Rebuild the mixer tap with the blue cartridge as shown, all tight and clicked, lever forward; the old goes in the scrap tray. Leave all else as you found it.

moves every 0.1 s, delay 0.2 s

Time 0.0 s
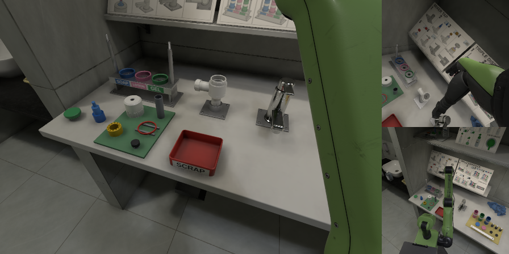C543 R515495368500600500497500600096t515488623i521606624m504606625r487607622e529504300 E498542

hold
B500500503
B500500511
B499500523
R498500500 B499500535
B499500546
B499500555
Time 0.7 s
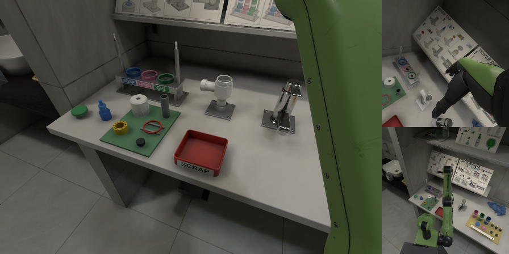C543 R515495368500600500497500600096t515488623i521606624m504606625r487607622e530504300 E498542

R499500501 B498500563
R499500500 B498500570
B498500575
B498500579
R499500500 B498500582
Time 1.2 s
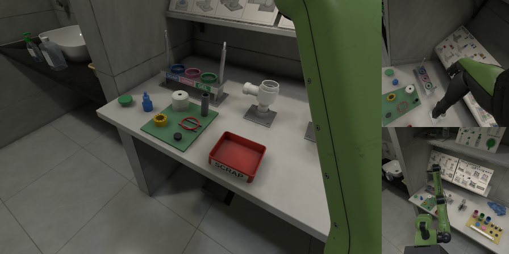C543 R515495368500600500497500600096t515488623i521606624m504606625r487607622e531504300 E498542

B498500582
B498500580
B498500577
B498500573
B498500566
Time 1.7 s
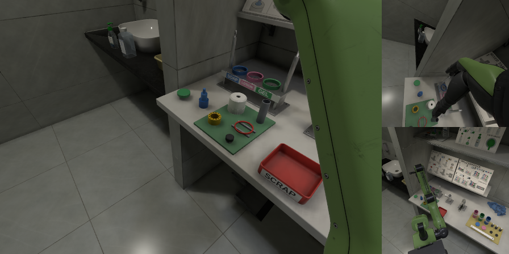C543 R515495368500600500497500600096t515488623i521606624m504606625r487607622e531504299 E498542

B498500559
B499500550
R501500500 B499500539
R502500500 B499500528
B499500517
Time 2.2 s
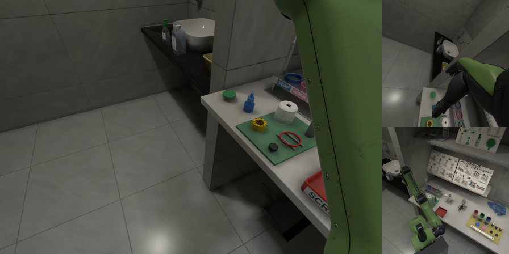C543 R515495368500600500497500600096t515488623i521606624m504606625r487607622e529503300 E498542

R502499499
hold
R501500500
hold
hold
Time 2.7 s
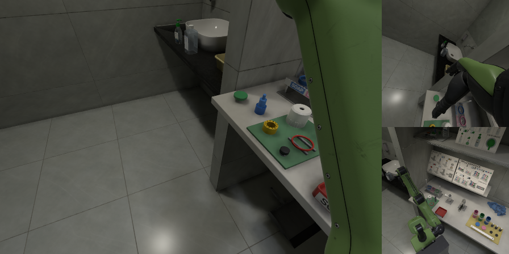C543 R515495368500600500497500600096t515488623i521606624m504606625r487607622e529503300 E498542

hold
R500499500
R500496500e500496500
R500492500e500493501
R500489500e500490501
R500487500e500487500
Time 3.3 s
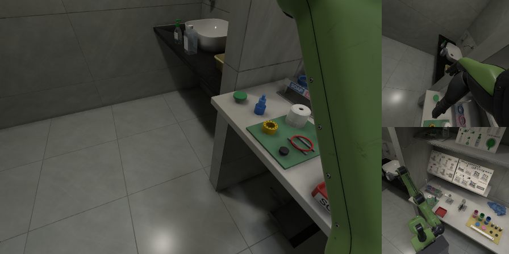C543 R515495367500600500497500600096t515488623i521606624m504606625r487607622e529504300 E498542

R500483500e500483500
R500479500e500479499
R499476500e500473495
R499474500e500468490
R499472500e500467490
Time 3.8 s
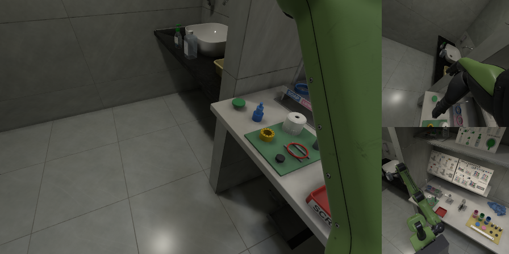C543 R515495367500600500497500600096t515488623i521606624m504606625r487607622e529504300 E498542

R500473500e500470492
R500475501e500474496
R500475501e500475498
R500476501e500477500
R500477500e500479502
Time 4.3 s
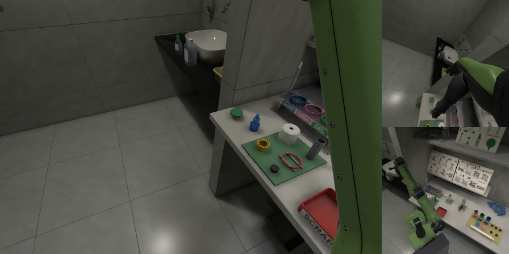C543 R515494367501600501497499600096t515488623i521606624m504606625r487607622e529499296 E498542

R500476500e500476499
R500475501e500475498
R500475500e500476498
R499475500e500477499
R499475501e500476499
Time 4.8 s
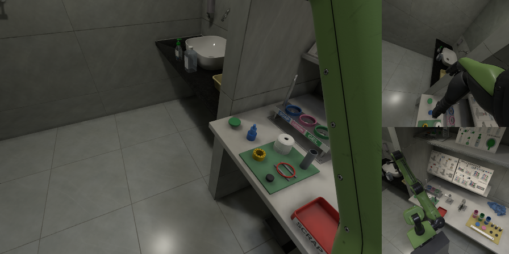C543 R515493367501600501497499600096t515488623i521606624m504606625r487607622e529501296 E498542

R499477501e500479501
R500477500e500478501
R500476500e500477499
R500474500e500475498
R500474500e500475498
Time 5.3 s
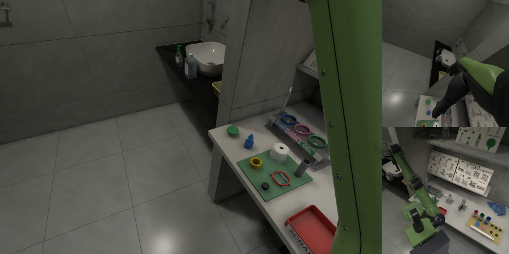C543 R515494367501600500497500600096t515488623i521606624m504606625r487607622e529501297 E498542

R500477500e500478501
R500477501e500478501
R500477501e500478500
R500476501e500477499
R499476500e500477500
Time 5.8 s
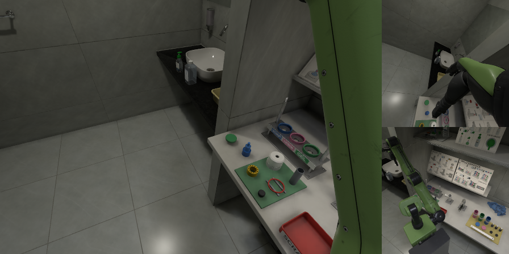C543 R515494367501600500497500600096t515488623i521606624m504606625r487607622e529501297 E498542

R499474500e500475498
R499475500e500476499
R500475500e500476498
R500477501e500478501
R500475501e500476499
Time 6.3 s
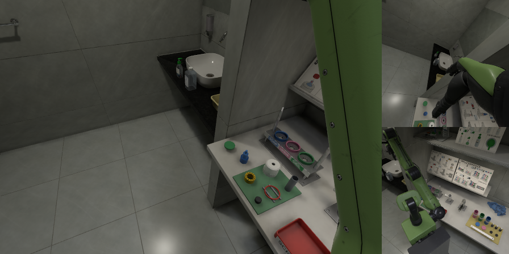C543 R515494367500600501497499600096t515488623i521606624m504606625r487607622e529501297 E498542

R500476500e500477500
R500476500e500477500
R500477500e500478501
R500476501e500476499
R500476500e500477500
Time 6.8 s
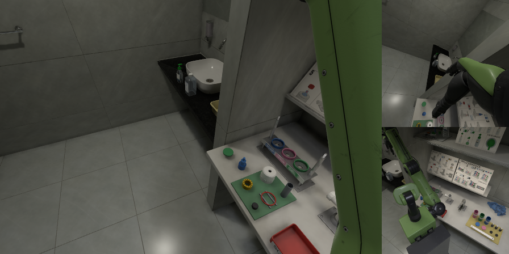C543 R515494367501600500497500600096t515488623i521606624m504606625r487607622e529501297 E498542

R500477500e500481504
R499481500e500489511
R499485501e499493511
R500489501e500492506
R500492500e500492501
